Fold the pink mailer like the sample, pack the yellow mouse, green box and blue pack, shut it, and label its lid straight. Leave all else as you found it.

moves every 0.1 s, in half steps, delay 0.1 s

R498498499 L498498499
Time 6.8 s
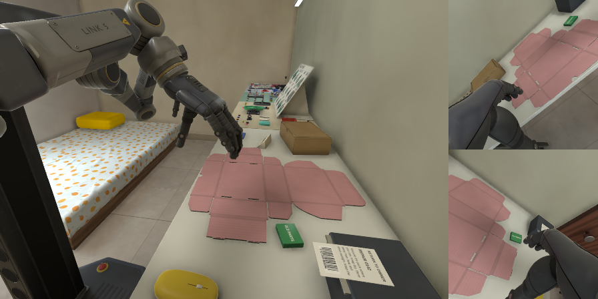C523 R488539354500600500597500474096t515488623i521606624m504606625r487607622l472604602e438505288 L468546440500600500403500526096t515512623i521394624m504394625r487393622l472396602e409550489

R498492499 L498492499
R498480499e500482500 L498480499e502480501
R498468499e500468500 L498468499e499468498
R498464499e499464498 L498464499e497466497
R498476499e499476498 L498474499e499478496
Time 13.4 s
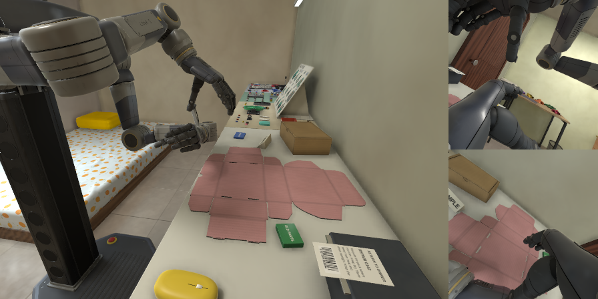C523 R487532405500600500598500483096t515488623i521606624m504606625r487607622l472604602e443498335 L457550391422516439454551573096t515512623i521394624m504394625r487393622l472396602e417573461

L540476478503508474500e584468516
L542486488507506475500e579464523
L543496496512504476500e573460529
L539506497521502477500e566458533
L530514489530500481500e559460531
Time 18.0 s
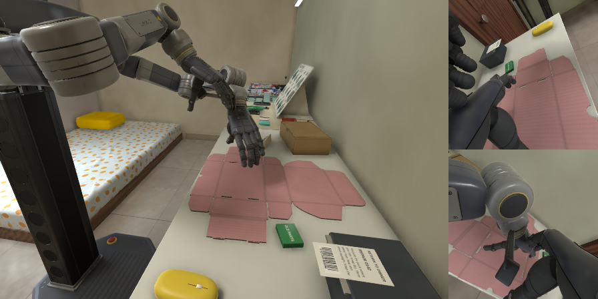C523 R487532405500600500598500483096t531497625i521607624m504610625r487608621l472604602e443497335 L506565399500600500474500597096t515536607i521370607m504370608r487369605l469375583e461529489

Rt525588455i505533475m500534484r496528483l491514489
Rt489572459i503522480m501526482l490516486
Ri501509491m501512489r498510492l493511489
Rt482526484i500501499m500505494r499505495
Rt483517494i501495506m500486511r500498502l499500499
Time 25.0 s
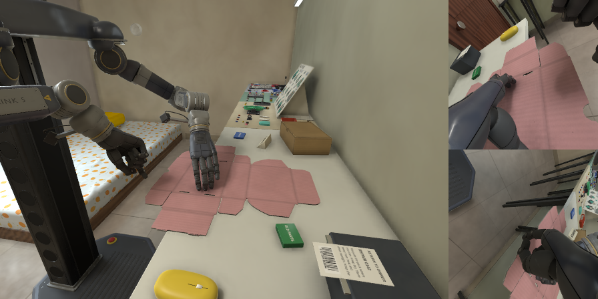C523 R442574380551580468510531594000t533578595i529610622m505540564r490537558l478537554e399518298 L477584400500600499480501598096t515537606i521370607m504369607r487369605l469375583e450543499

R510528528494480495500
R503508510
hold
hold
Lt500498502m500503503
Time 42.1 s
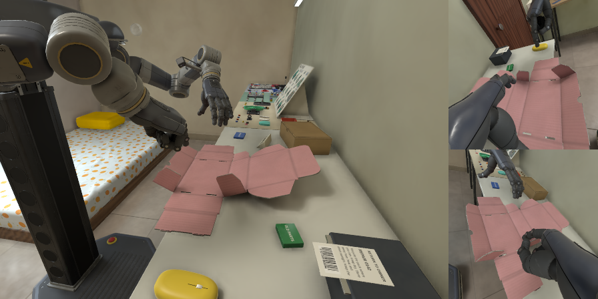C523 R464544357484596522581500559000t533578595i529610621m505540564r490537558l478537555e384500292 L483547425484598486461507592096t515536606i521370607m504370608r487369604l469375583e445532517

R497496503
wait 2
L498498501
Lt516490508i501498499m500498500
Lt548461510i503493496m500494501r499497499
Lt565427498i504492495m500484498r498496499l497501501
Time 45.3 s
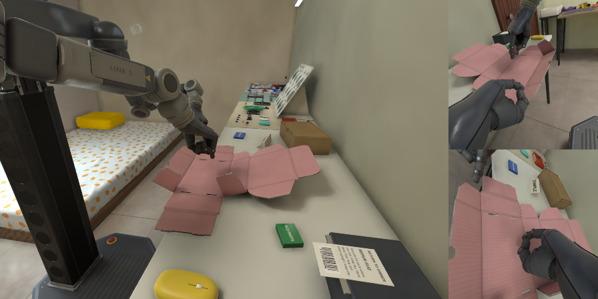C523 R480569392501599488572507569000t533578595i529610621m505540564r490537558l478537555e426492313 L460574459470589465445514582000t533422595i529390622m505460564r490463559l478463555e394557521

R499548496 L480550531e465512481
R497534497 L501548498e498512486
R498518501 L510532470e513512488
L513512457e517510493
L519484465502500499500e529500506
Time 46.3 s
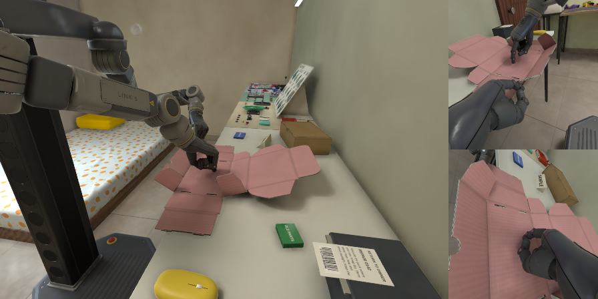C523 R480579393504599491572504569000t533578595i528610621m505540564r490537558l478537555e428500313 L463577456466589469445508583000t533422595i528391622m505460564r490463559l478463555e402556522

Ri501499500 L511466459513508496500i501498499
L504472455513508494500
L497484453513508496500e554476505
L490494451513508496500
L485504454515510496500i501498499
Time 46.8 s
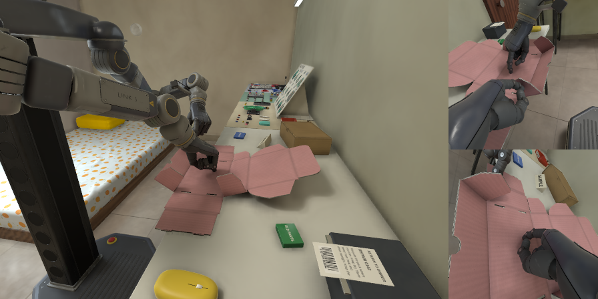C523 R480580393504599491572504569000t533578595i528610621m505540564r490537558l478537555e428500313 L465570446467593482450500587000t533422595i528391622m505460564r490463559l478463555e415551524

Ri502499501 L482512459513510496500
L485518469511508495500i501498499
L485522477509506495500
L488520487508506498500
Ri501499500 L490518493508504498500i501500500
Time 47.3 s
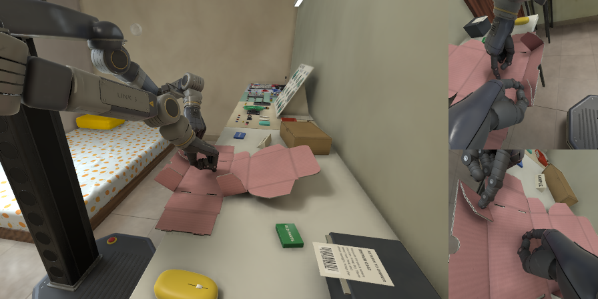C523 R480579393504599491572503569000t533578595i529610622m505540564r490537558l478537555e427500313 L460574436471596496457490590000t533422595i529389621m505460564r490463559l478463555e424549521

L493514498506502498500
L498506499502502499500
L509484508
Ri501498501 L520464517i500500501
L527458528i499501501
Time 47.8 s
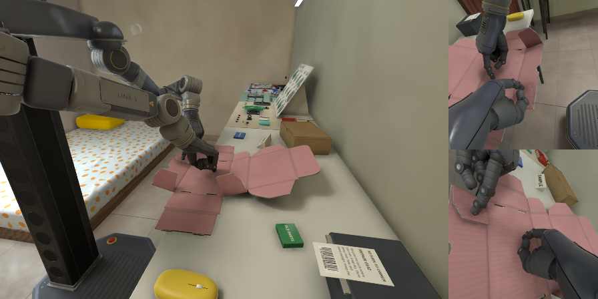C523 R480580393504599491572504569000t533578595i529610621m505540564r490537558l478537555e428500313 L461574437472596500459488590000t533422595i530389620m505460564r490463559l478463555e426547521

L528464538e511470518
L524472547
L521478552500498500500
L529478550496486501500
L542476546490474503500
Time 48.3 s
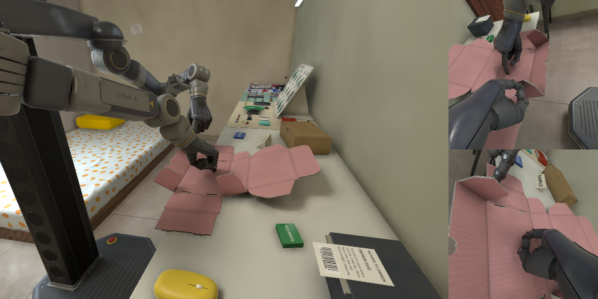C523 R480579393504599491572503569000t533578595i529610621m505540564r490537558l478537555e427500313 L468565448472596499457489590000t533422595i529390622m505460564r490463559l478463555e425542526

L549478540488468503500
L550482536488466501500
L553496524488466501500e488504501
L555512511488466501500
L559526502488466503500
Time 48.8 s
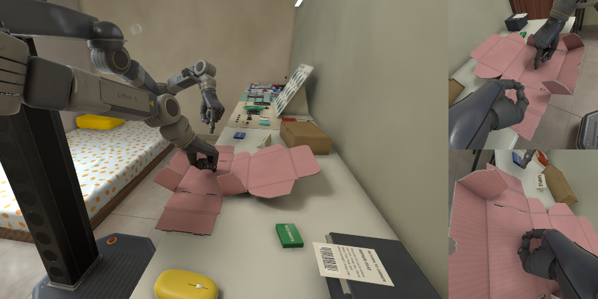C523 R480579393504599491572504569000t533578595i529610621m505540564r490537558l478537555e428500313 L482562456473594479432496573000t533422595i529390622m505460564r490463559l478463555e421544527

Ri500498500 L561536495488466501500
L564542490488468501500
L563548488490470501500
Ri501497501 L560562491494478500500e512520476
L550572492496488499500e512516478
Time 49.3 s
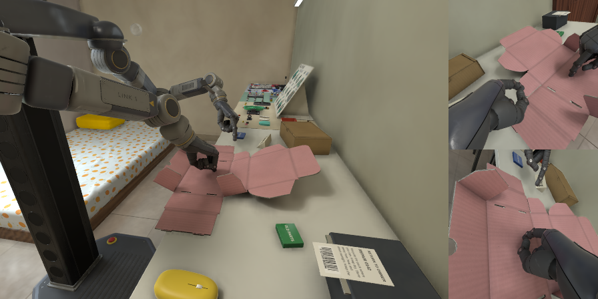C523 R480580393504599491572504569000t533578595i528610621m505540564r490537558l478537555e428500313 L499573453479590462414501551000t533422595i529390622m505460564r490463559l478463555e422551520

Ri501496501 L530550496
Ri501496502
hold
Ri500496502
Ri501498501
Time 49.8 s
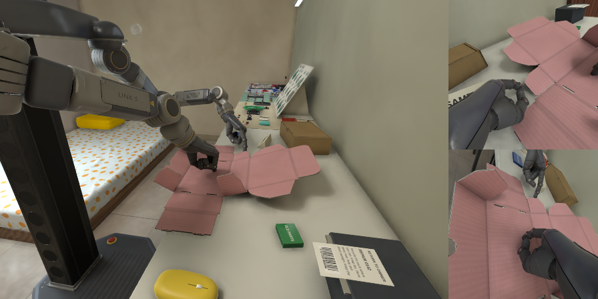C523 R480579393504599491572504569000t533578595i529610621m505540564r490537558l478537555e428500313 L504581452480590460412502548000t533422595i529390622m505460564r490463559l478463555e423552518

hold
L501500498
hold
hold
L500500500
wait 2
L499504488
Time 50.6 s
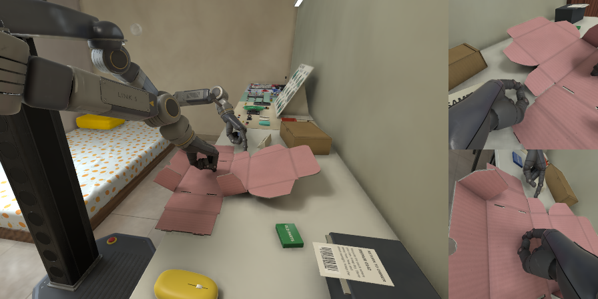C523 R480579393504599491572504569000t533578595i529610621m505540564r490537558l478537555e428500313 L505581452481590461412502548000t533422595i529390622m505460564r490463559l478463555e424552518

L497508476
L489498476502500501500
L481482478505500503500
L474466476509502504500
L471454471511506503500i503499499
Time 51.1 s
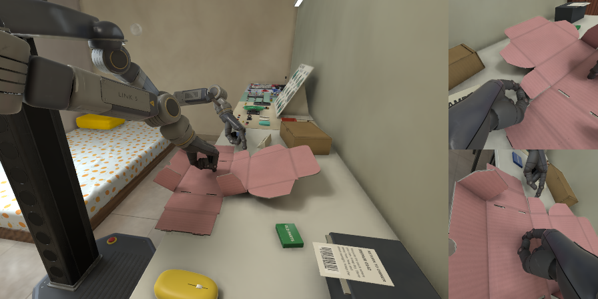C523 R481579393504599491572504569000t533578595i528609622m505540564r490537558l478537555e428500313 L502578448480591464411499546000t533422595i525390622m505460564r490463559l478463555e425551518

Ri501499501 L477454469511516501500i504500499
L482462468508526500500i504500500
L493472467506532500500i505501500
Ri501499501 L502480464506532500500e555462488
Ri501499500 L509490460506532498500i503501500
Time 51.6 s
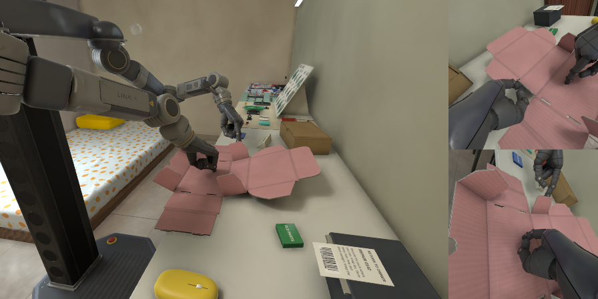C523 R480579393504599491572504569000t533578595i529610622m505540564r490537558l478537555e427500313 L499569440474593476423495564000t533422595i529390621m505460564r490463559l478463555e436543517

Ri501498500 L513500457506530498500i502501500
Ri501497501 L518512460505530496500
Ri501498500 L521520463505528496500i501500500
L516524468508516498500i500499500
L509526474510506497500i500498500
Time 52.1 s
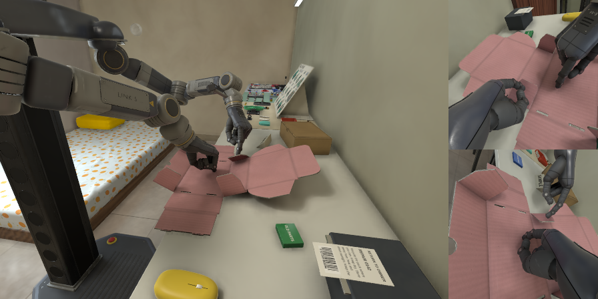C523 R480579393504599491572504569000t533578595i529610621m505540564r490537558l478537555e428500313 L503572430471595487440493580000t533422595i531392621m505460564r490463559l478463555e446539510

L506524484510502497500i499499500
Ri501497501 L505520490508500498500i499499500
L505514494
Ri500497502 L501506498502500499500i499498500
Ri500496502 L495484510502500501500i499498500
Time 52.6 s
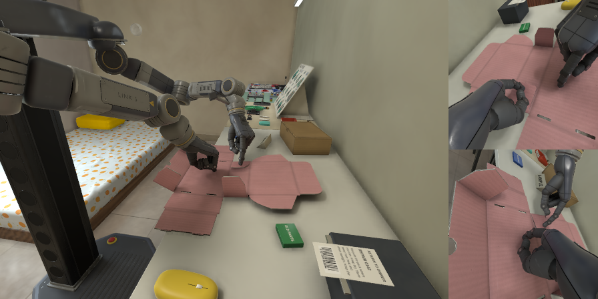C523 R480580393504599491572504569000t533578595i529610621m505540564r490537558l478537555e428500313 L504577427473596493441489580000t533422595i530391622m505460564r490463559l478463555e450538505

Ri501497502 L488460522i499498499e500478521
L487452535i499498499
L487458543
Ri501498501 L493470550i500501500
L499478554498500501500
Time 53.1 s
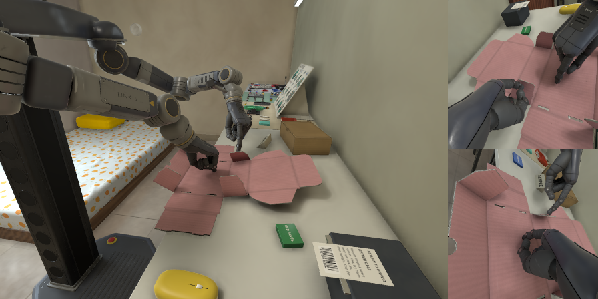C523 R480579393504599491572504569000t533578595i529610622m505540564r490537558l478537555e428500313 L502567436472596494441488580000t533422595i529388621m505460564r490463559l478463555e447534512

Ri501499500 L499490548488496503500
L496498537477494507500
L495502533473492508500
Ri501498501 L494502531473492508500
L494504529473492508500e463530510
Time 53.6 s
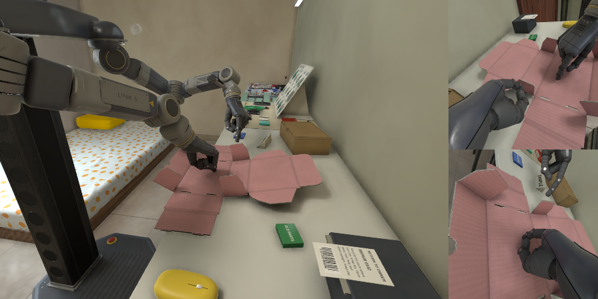C523 R480579393504599491572504569000t533578595i529610621m505540564r490537558l478537555e428500313 L501565446468591475437500578000t533422595i529390621m505460564r490463559l478463555e438541517

L493504527475492507500e467526507
Ri501498500 L495502518485496504500
Ri501499500 L498500507494498502500
Ri501498500
hold
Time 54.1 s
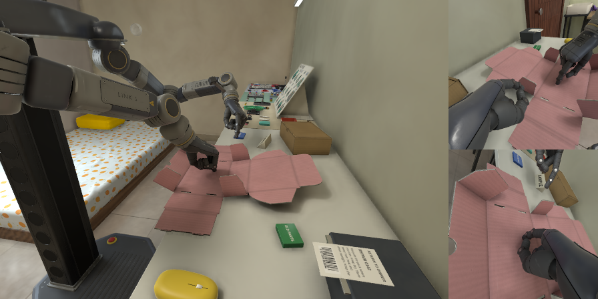C523 R480580393504599491572504569000t533578595i529610621m505540564r490537558l478537555e428500313 L500566450467586462434507575000t533422595i529390621m505460564r490463559l478463555e433545518

L495498504
L467492524498492499500
Ri500497502 L437486547495482497500
Ri500496502 L420492562493478498500e392542523
Ri500497501 L419500565493478498500e386542510
Ri501497501 L421508564496480499500e387542491
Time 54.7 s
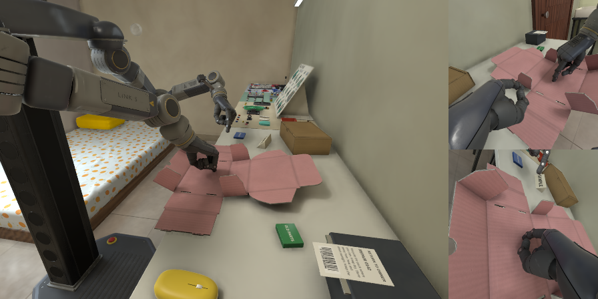C523 R480579393504599491572504569000t533578595i528610621m505540564r490537558l478537555e428500313 L487564460474585455425511565000t533422595i529390621m505460564r490463559l478463555e411554522

L425514563496482499500e393540477
L433530563496486499500
L444548560498490501500e429542448
L460568549e462548426
L475584536e489550412
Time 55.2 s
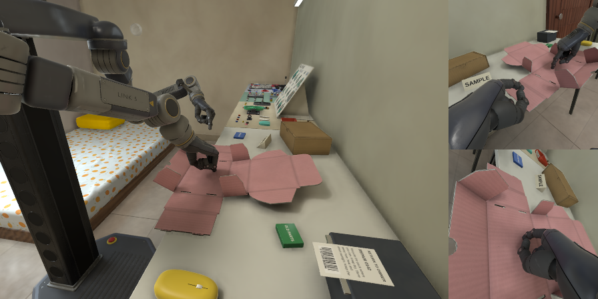C523 R480580393504599491572504569000t533578595i528610621m505540564r490537558l478537555e428500313 L471570475482584449417515553000t533422595i529390621m505460564r490463559l478463555e390563514

L490594515e506546411
L499592496e514536417
L499558475e512526426
L495516462e508516440
L496478466e507508467
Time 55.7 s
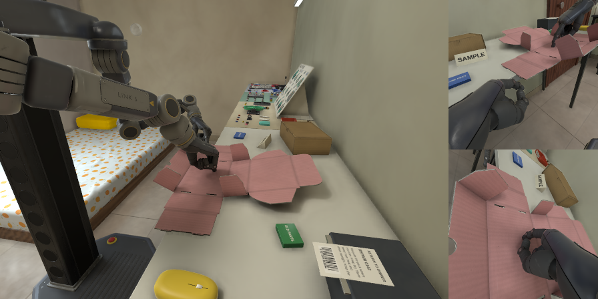C523 R481579393504599491572504569000t533578595i529610621m505540564r490537558l478537555e428500313 L468591476481584449417514553000t533422595i529390621m505460564r490463559l478463555e390575488

L499452475
L501428473
L502414464
L503414451
L501422439i501499500e517488539
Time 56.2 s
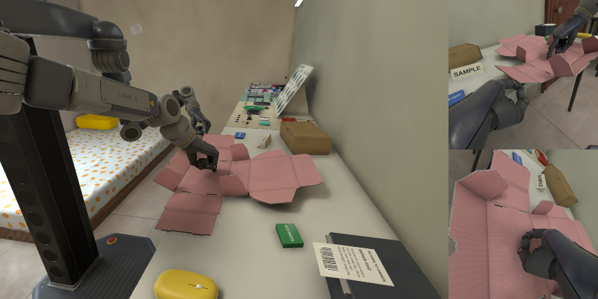C523 R480579393504599491572504569000t533578595i529610621m505540564r490537558l478537555e428500313 L468577469481584449417514553000t533422595i528391621m505460564r490463559l478463555e393574490

L499434430e518490532
L497448424i502499500e520494519
Ri501498501 L496464422e518498505
L497480438
L502500501i501498499
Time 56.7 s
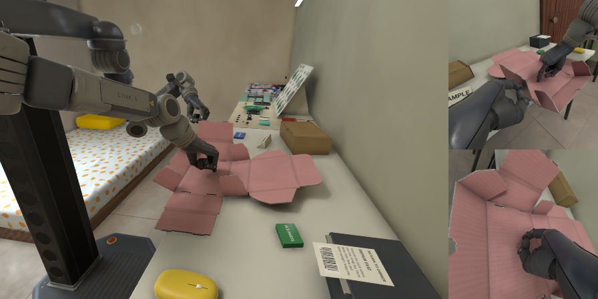C523 R480579393504599491572504569000t533578595i529610621m505540564r490537558l478537555e428500313 L467560448481584450417513554000t533422595i529391622m505460564r490463559l478463555e399572497

Ri501497501 L509518566i500497499
L513534596i500498499
L513540596
L515520587i500501500e497486534
L516490570501500502500i499501500e511476553
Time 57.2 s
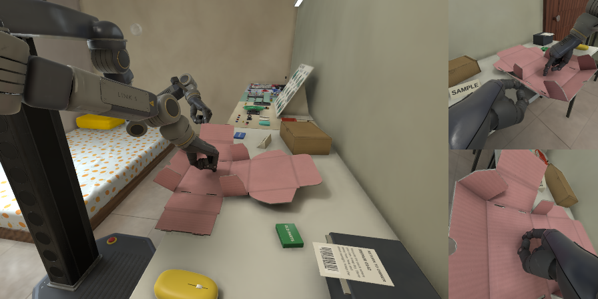C523 R480579393504599491572504569000t533578595i529610621m505540564r490537558l478537555e428500313 L470567466481584449417514553000t533422595i530388621m505460564r490463559l478463555e397571500

L521462531501494512500i499501500e532468561
L531440491501486525500e553460562
L535430471501482531500e567450560
L535434469502482529500
L522460481501488516500
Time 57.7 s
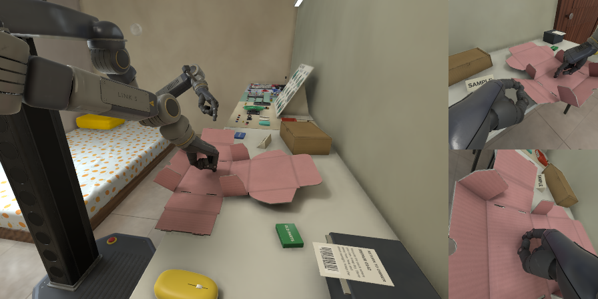C523 R481579393504599491572504569000t533578595i529610621m505540564r490537558l478537555e428500313 L476555470473581448411500546000t533422595i529390621m505460564r490463559l478463555e407562514

L507486494
L498498501
L498500501500500500500
hold
Lt499507508i499501501m500501504
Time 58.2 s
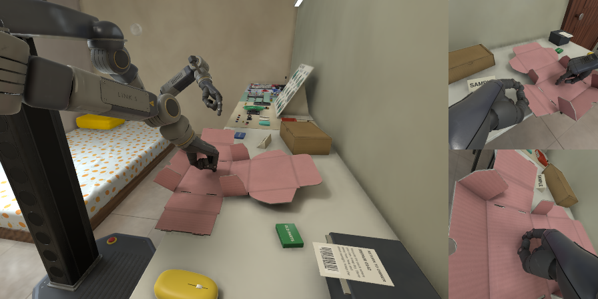C523 R480579393504599491572504569000t533578595i529610621m505540564r490537558l478537555e428500313 L479550467470579447409493542000t533422595i529390621m505460564r490463559l478463555e413558517

Lt497527522i496502502m500498525r500504510l501502503
Lt491561531i494504503m500474553r498490545l501502528
Lt486571522i494504502m499441554r497453562l498478550
Lt486560507m499443534r497435549l492440545
Lt490537497r498441518l493437521
